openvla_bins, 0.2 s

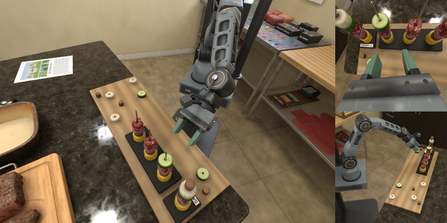R 54 75 498, -53 83 15, -72 -54 44, 52. Base. Camera 552, 5 -68 -74

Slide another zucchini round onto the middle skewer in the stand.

150 158 124 129 117 116 140 128 128 128
